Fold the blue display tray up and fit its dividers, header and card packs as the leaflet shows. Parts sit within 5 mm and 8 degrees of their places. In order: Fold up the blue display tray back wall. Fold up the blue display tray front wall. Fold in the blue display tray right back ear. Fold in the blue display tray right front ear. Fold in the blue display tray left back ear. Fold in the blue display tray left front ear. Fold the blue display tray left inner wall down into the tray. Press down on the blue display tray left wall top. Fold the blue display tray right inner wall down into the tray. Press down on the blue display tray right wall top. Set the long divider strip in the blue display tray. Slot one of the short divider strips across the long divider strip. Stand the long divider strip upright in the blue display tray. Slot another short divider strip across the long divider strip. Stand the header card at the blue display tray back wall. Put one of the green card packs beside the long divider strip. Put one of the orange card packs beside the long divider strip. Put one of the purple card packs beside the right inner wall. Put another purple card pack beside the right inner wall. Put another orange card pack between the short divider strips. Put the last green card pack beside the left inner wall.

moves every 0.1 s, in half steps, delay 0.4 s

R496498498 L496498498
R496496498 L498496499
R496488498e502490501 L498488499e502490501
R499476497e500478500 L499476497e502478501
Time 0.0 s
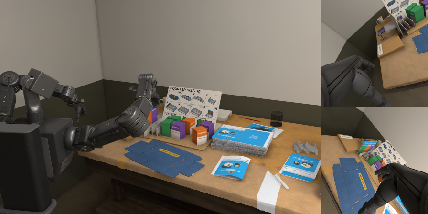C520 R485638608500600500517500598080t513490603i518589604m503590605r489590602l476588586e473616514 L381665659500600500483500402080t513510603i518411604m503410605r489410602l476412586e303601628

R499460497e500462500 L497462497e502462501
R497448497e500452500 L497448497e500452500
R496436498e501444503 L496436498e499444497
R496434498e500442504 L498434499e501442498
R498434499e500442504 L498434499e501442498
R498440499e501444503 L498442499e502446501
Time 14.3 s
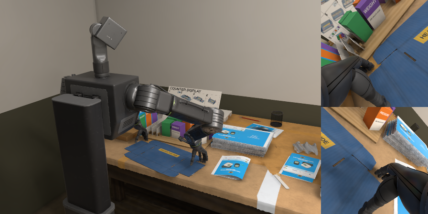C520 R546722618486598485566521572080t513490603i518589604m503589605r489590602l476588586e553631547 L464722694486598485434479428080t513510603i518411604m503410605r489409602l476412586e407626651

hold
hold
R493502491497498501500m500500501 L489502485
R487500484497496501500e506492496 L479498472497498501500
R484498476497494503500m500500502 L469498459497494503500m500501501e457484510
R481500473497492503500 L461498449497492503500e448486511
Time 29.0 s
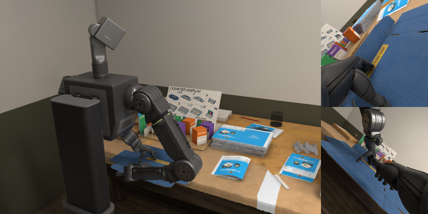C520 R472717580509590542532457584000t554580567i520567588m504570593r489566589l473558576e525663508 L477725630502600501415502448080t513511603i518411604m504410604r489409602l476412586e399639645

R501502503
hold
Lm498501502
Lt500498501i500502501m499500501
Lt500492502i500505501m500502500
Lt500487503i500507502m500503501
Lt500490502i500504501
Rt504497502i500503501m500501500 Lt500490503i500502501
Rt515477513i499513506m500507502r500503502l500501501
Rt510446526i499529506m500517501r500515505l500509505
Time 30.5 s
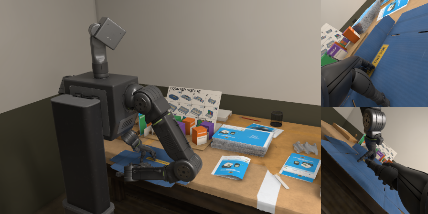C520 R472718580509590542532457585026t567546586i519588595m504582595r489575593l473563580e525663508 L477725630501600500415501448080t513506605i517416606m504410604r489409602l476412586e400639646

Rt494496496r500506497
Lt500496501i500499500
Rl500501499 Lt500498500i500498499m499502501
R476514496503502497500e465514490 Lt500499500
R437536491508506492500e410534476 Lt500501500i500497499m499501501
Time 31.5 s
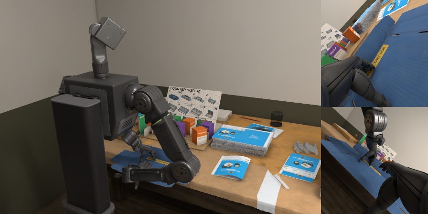C520 R468721579511589544533455583080t513469589i518610590m504611591r490611588l474605569e514667505 L477725630501600501415501448080t512508604i517416606m504411604r489409602l476412586e399639646

R480604518502502496500
R511584535
R534550555
R536514554 Lt500502499
R526492537
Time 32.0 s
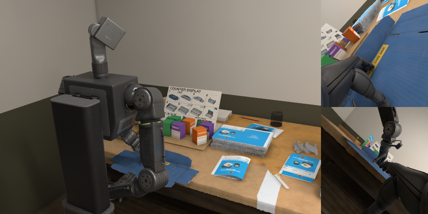C520 R449738578521583551533445577080t513469589i518610590m504611591r490611588l474605570e484672505 L477725630501600501415502448080t513508604i517412605m504410604r489409602l476412586e400639646

R515472517
R505456504
R503442503499500502500
R504434506497500503500
R509432510495500502500m499505497
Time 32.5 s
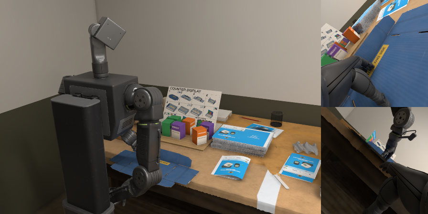C520 R454745586521584550533445577080t513469589i518610590m504610591r490611588l474605570e485674511 L477725630502600501415502448080t513508604i517412605m504410604r489409602l476412586e400639646

R510434517492500503500m499506496
R516438524490500504500m499507495l500501499
R521442533487500505500m499507495
R527450539482500506500m499508495
R533460546480500507500r500502498
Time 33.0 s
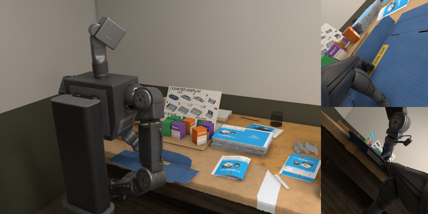C520 R455734587520586548533448579080t513469589i518610590m504607593r490610588l474605570e489672504 L477724631501600500415501448080t512509603i517412605m504411605r489409602l476412586e400639646

R537474552479500509500m500507495r499504497
R539486557478500511500m500507496
R531496550484500508500r499506496
R521500533490500504500 Li500499500
Rr500504497
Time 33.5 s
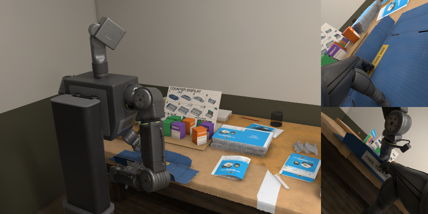C520 R459724593516591537536459584080t513469589i518610590m503610591r490607590l474606569e492672503 L477725631501600500415501448080t512508604i517412605m503409604r489409602l476412586e400639646

Rr500501500 Lm501503501
Rm500505498r500498501
R501502503r500497502
R508494501497500501500t500503503i499496503m500498503r500495504l501497504
R536466496490496504500t500508507i499491507m500490508r500490508l502493508e542494493
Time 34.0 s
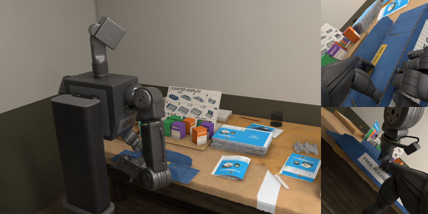C520 R464723600512595529537468587080t513469589i518610590m503611590r489614586l474606569e493673506 L477725631501600501415501448080t512508604i517411604m502407604r489409602l476412586e400639646

R568436492482494508500t500511508i500488509m500487509r500488509l502490511e573486487
R594418491476490510500t500509507i500488509m499488509r500488509l501490510e597480490
R607416497474490511500t500506504i500488508m499489508r500489507l501489509e605476502
R614424506472490510500i500493504m499494504r500495503l500496503e607474518
R617434516470492509500t500504502i500494503m500494503r500494503l500496503e605470535
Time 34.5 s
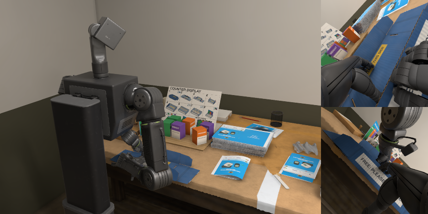C520 R468719600511596526536472589080t513475595i517602596m504603597r490603594l476599577e498672506 L477725631501600500415501448080t513508604i517411604m503407604r489409602l476412586e400639646

R620448528468494510500t500506503m500496501
R625460539468496510500t500504502i500498501m500499500
R630474552468498510500t500507502i500494502m500496501
R635482560467498512500t500501500i501500500m500500501
R637488566465500511500t500505501i500499500m500499500e574460589
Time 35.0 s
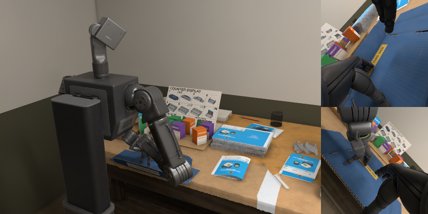C520 R490705601503600508532492594080t513484601i518590604m504591605r490592601l476589585e518667509 L477725631501600501415501448080t512509603i517411604m503407604r489409602l476412586e400639646

R637492567465500511500t500500501i500503499m500501500e581444596
R634496568467500512500e584428600
R626506563469500511500e577422597
R603532545475502509500e557434576
R573560522482502506500e529462549
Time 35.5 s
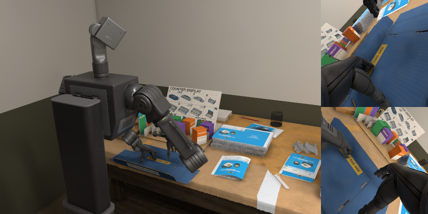C520 R516702612495599484530517594080t513490603i518585605m503589605r489590602l476588585e534659525 L477725631501600501415501448080t512509603i517411604m503407603r489409602l476412586e400639646

R537572489e509488510
R506566464
R484538439503500499500
R468510426
R453490424507500499500
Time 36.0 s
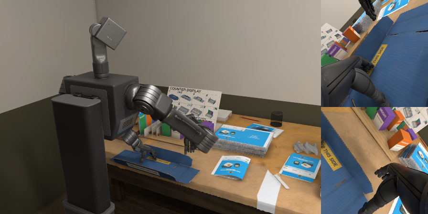C520 R535709619489594467529534589080t513489603i518589604m503590605r489590602l476588585e544648539 L477725631501600501415501448080t512509603i517411604m503408603r489409602l476412586e399639646

R440484430508500497500
R427486446510500498500
R416486467510500498500
R413488496510500498500
R412492524512500496500
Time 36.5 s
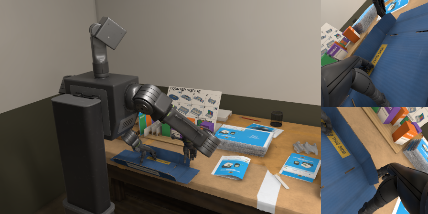C520 R529712606490595470530531590080t513489603i518590604m503590605r489590602l476588585e545649526 L477725631501600501415501448080t512509603i517411604m503407603r489409602l476412586e400639646

R425498549512500496500
R438506567512500496500
R457516577512500496500
R472520579512498496500i501500500
R484516558
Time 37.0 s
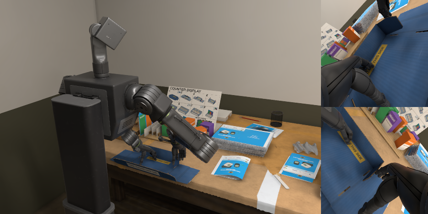C520 R514710606493597478530523592080t513489603i517589604m503590605r489590602l476588585e541654525 L477725631501600501415501448080t512509603i517411604m503407603r489409602l476412586e400639646

R493510532
R497504512503500499500
R499500502
hold
R497494492e507494499
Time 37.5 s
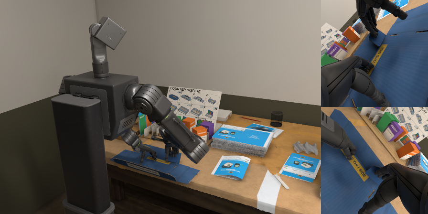C520 R508714619495599484530517594080t513489603i518588605m503589605r489590602l476588585e534659535 L477725631501600501415501448080t512509603i517411604m503407603r489409602l476412586e400639646

R486470466i500502499
R473446435
R465436406504500500500
R462442387507500499500
R467460376510500496500
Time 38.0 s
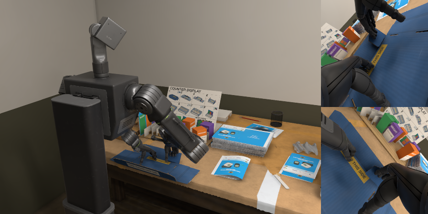C520 R507713618495599485531516594080t513489603i518587605m503590605r489590602l476588585e535658535 L477725631501600501415501448080t512509603i517411604m503407603r489409602l476412586e400639646

R471478367512500496500
R475494357515500495500i500503499
R477506352518500494500
R478512348518500494500
R480516349518500494500
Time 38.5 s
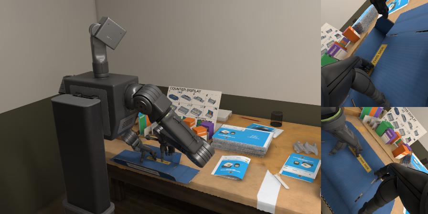C520 R501703597497599490531510595080t513489603i518586605m503590605r489590602l476588585e538655517 L477725631501600501415501448080t512509603i517411604m503407603r489409602l476412586e400639646

R481524358518498494500
R485538375516498494500
R495564413512498496500
R508584454
R525578497
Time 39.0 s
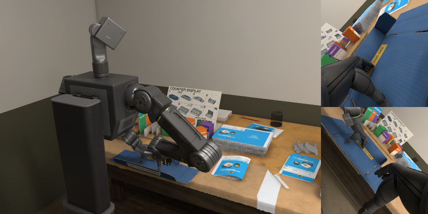C520 R498705569501600503532497595080t513489603i518588605m503590605r489590602l476588585e540642491 L477725631501600501415501448080t512509603i517411604m503407603r489409602l476412586e400639646

R538554529
R548520550e516508530
R551496565e524504536
R543480574e523506540
R529472581e515516541
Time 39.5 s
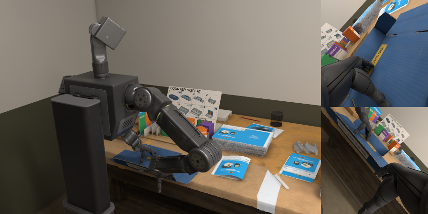C520 R500718560502600509531491595080t513489603i518588605m503590605r489590602l476588585e538640486 L477725631501600501415501448080t512509603i517411604m503407604r489409602l476412586e400639646

R503470581e501530544
R479472578e490544546
R451476562e474554541
R431482547e461560536
R415492528i501503499e450562527
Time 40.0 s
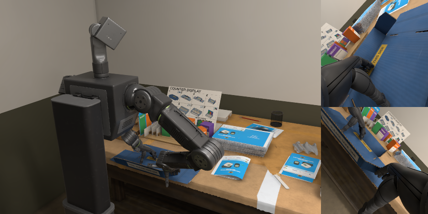C520 R508716574502600508531492595080t513489603i518588605m504589605r489590602l476588585e541643494 L477725631501600501415501448080t512509603i517411604m502407603r489409602l476412586e400639646

R408506512e443560518
R408522497i501503499e440554510
R418530488i501502499e443544502
R443526487e459528500
hold
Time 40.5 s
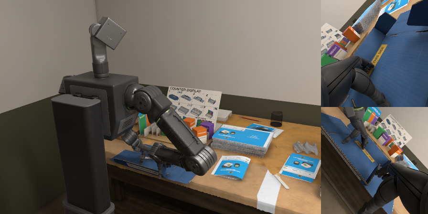C520 R495713583502600508531492595080t513489603i517589604m503590605r489590602l476588585e534654500 L477725631501600501415501448080t512509603i517411604m503407603r489409602l476412586e400639646

R486506496500500500500
hold
Ri501503499
hold
R501482503510500498500i501503499
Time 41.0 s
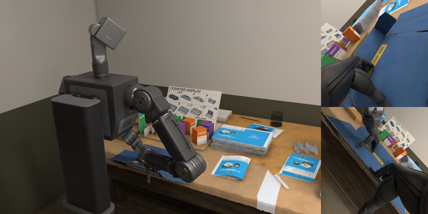C520 R484717582503600508531491595080t513489603i517588605m503590605r489590602l476588585e526660501 L477725631501600501415501448080t512509603i517411604m503407603r489409602l476412586e400639646

R501456509525500491500
R492446520538496487500
R473454534544490488500
R460484544541484489500i500499500
R455520546537482489500i499498501e470526520
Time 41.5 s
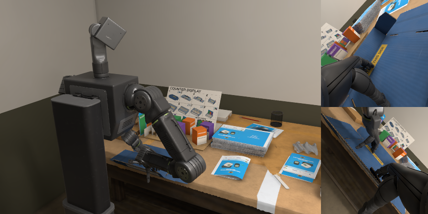C520 R484715583504599513531487594080t513489603i518591603m503590605r489590602l476588585e526659500 L477725631501600501415501448080t512509603i517411604m503407603r489409602l476412586e400639646

R469548543527486492500
R490560539
R510548543504496500500
R523524549495498502500
R529506551488498504500
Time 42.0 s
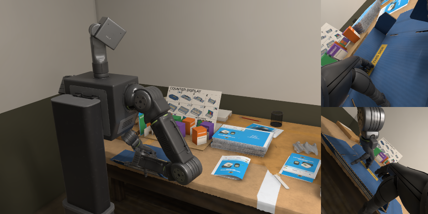C520 R479713591509592539521460589080t513489603i518590604m503590605r489590602l476588585e521663501 L477725631501600501415501448080t512509603i517411604m503407604r489409602l476412586e400639646

R528498546481500505500
R520502536472500506500
R512510524464500509500
R505516513457500510500
R500522506452498511500e519500558
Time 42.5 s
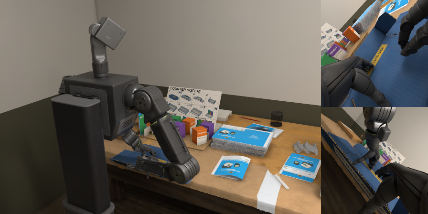C520 R482719600508593536520463591080t513489603i518589604m503590605r489590602l476588585e521665508 L477725631501600501415501448080t512509603i517411604m503407603r489409602l476412586e400639646

R497526501452498511500e515500558
R496534500458498508500e508502555
R496532498467500506500t500503501
hold
R500512500t500504501
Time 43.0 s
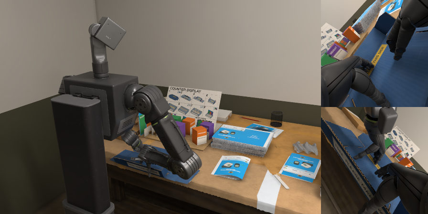C520 R483722603502600510521490597080t513487602i518589604m503590605r489590602l476588585e525665518 L477725631501600501415501448080t512509603i517411604m503407604r489409602l476412586e400639646

hold
hold
L496502498498498504500
Rm500500502 L490466504496494505500
Rt500499500 L484422513492486510500
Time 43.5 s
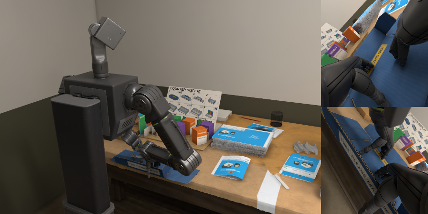C520 R483724602500600497521503598080t513491603i518589604m503590604r489590602l476588585e525665522 L477725631501600501415501448080t512508604i517411604m502407604r489409602l476412586e400639646

L479386524488478514500e483422541
L475376533485472522500t500501500
Rm501501502 L472392551483472525500t500501500
Rm501501502 L468414571481478525500
Rt500501500 L462446597483486521500
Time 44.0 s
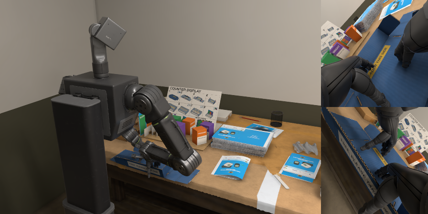C520 R483724602500600498521502598080t513489603i518589604m503589604r489590602l476588585e525665522 L475716632498600497418496442080t512510603i517411604m503410605r489409602l476412586e397634649

Rm501502502 L455472618483492519500
L452490632484496517500e471446512
L453502634485498515500
Rm501503501 L456526616488500512500
Rm501503500 L461550588492500510500
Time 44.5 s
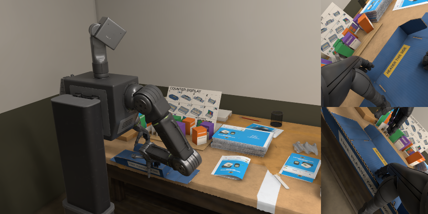C520 R483724602500600498521502598080t513490603i518589604m503589605r489590602l476588585e525665522 L468701646484597485429478433080t512510603i517411604m503410605r489409602l476412586e392618655

L464572546
Rt500501500 L463580506
Rm501504500 L455558473
L447526450503500499500e456510492
Rt500502500 L447498435504500495500e440496493
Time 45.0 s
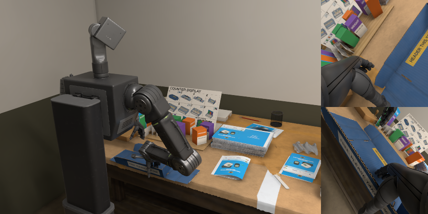C520 R483724602500600498521502598080t513490603i518589604m503589606r489590602l476588585e525665522 L459706667476594476432466435080t512510603i517411604m503410605r489409602l476412586e391616655

Rt500503500 L456484423505500493500
Rt500502500m501504500 L474482416505500493500
L497482412508500492500i501501500
Rt500498501i500498501m500499501r500495500l500497502 L525484419508500492500
Rt500502501i500496501m500497501r500493500l500495503 L549486429508500490500i501501501
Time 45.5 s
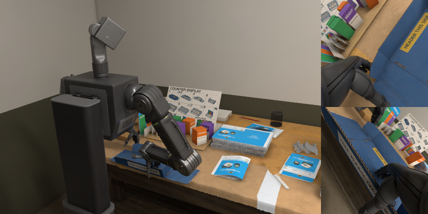C520 R483724602500600498521502598080t513492603i518589604m503589605r489590602l476588585e525665522 L450712658477595478431468435080t512510603i517410604m503410605r489409602l476412586e383619653

Rt500505501i500495501m500496501 L570494447508500490500e549528501
Rt500505501i500496501m500493501 L582502465508500490500e565528501
Rt500506502i500494501m501491501r500493500l501494503 L587514484508500490500
Rt500503501r500493500 L583522498508500492500
Rt500502501i500497500 L561518504505500493500
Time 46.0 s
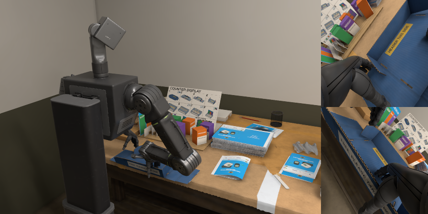C520 R483724603500600498521502598080t513494604i517585605m503589604r490584602l476584588e525665522 L454709644482597484430476433080t512510603i517410604m503410605r489409602l476412586e382623652

Rt500499500l500498501 L531506498
Ri500498500m500493501 L493476475502500496500
L461452449503500497500
L435440428504500495500i501499499e439484501
Rt499500500 L419444419507500494500e428488496
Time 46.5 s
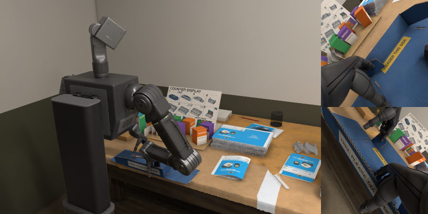C520 R483724603499600498521503598076t513496605i518583605m503587604r490577602l477578591e525665522 L469712642487598488429482432080t512510603i518412604m503410605r489409602l476412586e394628651

Ri500498501m500493502 L404462417508500492500i500499500e418498488
L396478418508500490500e408508477
L385496418511500489500e399516467
Rt501500500 L380506420512500486500
L375514420512500486500e377526432
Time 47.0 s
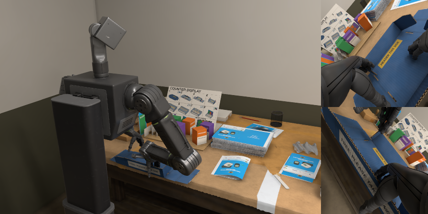C520 R483724603499600498521503598079t512494605i517583605m503588604r490577602l477578591e525665522 L457703630491599491428487431080t512511603i519411604m503410605r489409602l476412586e383626651

Ri500499500 L375516420512500486500e368524415
L378522423512500486500e373516409
L389532433514500488500e396508416
L417558455510500491500e440514441
L447582482507500494500e481522468
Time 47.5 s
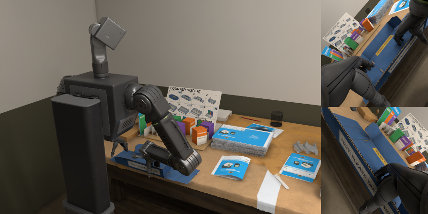C520 R483724603500600498521502598079t513494604i517583605m503588604r490577602l477578591e525665522 L435704615500600499428499431080t512511603i518411604m503410605r489409602l476412586e361631641

L480580516
L505562541
L522528561
L533504572
L543488574
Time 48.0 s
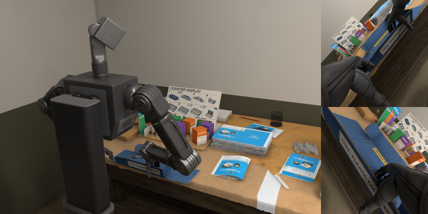C520 R483724603500600498521502598079t513494604i517583605m503588604r490577602l477578591e525665522 L419715608506600506428509431080t512511603i518411604m503410605r489409602l476412586e349634630

L553482572
L565480557e535496530
L576482540e548508531
L583484515e559522529
L584486490e565534520
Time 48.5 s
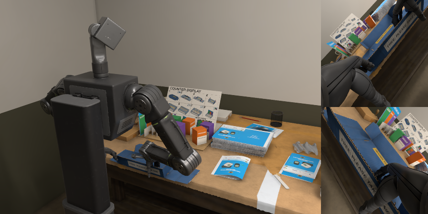C520 R483724603500600498521502598079t513494604i517583605m503588604r490577602l477578591e525665522 L425718621506600506428509431080t512511603i518411604m504411605r489409602l476412586e352633633

L578490463e566544512
L569494444i500498499e565550501
L553502429e558554491
L540508424i500498499e551554482
L523508438e535540484
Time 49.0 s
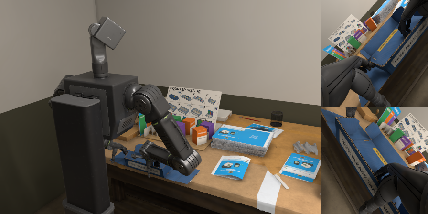C520 R483724603500600498521502598079t513494604i517583605m503588604r490577602l477578591e525665522 L441715624506600506428509431080t512511603i518412605m503410605r489409602l476412586e363637638

Li501496498e519524491
hold
Li501495498
Li501495498
hold
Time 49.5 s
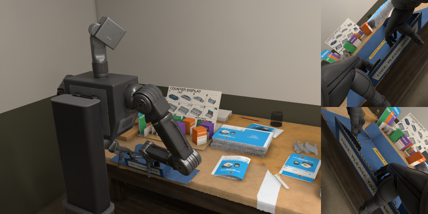C520 R483724603500600498521502598079t513494604i517583605m503588604r490577602l477578591e525665522 L449716612506600506428509431080t512511603i517413605m503410605r489409602l476412586e373646636

hold
hold
L502502501
hold
Li501498499
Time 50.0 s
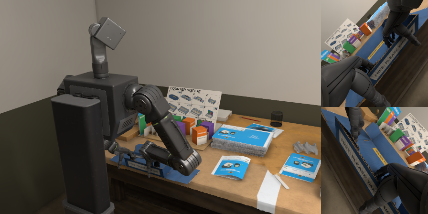C520 R483724603500600498521502598079t513494604i517583605m503588604r490577602l477578591e525665522 L449716612506600506428509431080t512511603i518410604m503410605r489409602l476412586e373646636

hold
hold
L492472514501500498500t500506497i501492494m500494497r500495497l500495496
L482446527503500497500t500511494i501485488m500489494r500493496l500490492
L462440534508496492500t502516491i500481483m500484490r500485490l499487489
L442456530514494488500t499516488i499484487m500485489r500485489l498486487
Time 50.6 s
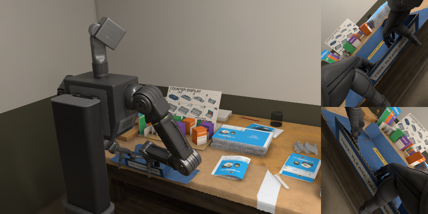C520 R483724603500600498521502598079t513494604i517583605m503588604r490577602l477578591e525665522 L449716612506600506428509431080t512511603i518411604m503410605r489409602l476412586e373646636

L417486518518490483500t500510491i499492495
L396514507522488479500m500495495r500493495
L386540498524488478500i500501502m500498498l499498497e411490437
L386558494527490477500t500501499e423502429
L399574493524492478500e444520427
